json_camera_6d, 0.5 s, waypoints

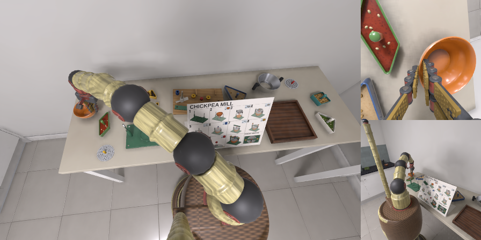R -518 -65 937, -24 42 88, -96 -22 -16, 8. Camera 870, 1 -46 -89
{"arm": {"position": [-0.518, -0.065, 0.937], "rotation": [-0.126, 0.882, -0.455, -0.962, -0.221, -0.163], "gripper": 0.008}}

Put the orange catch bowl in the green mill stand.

{"arm": {"position": [-0.477, -0.084, 0.855], "rotation": [-0.207, 0.873, -0.441, -0.948, -0.291, -0.132], "gripper": 0.000}}
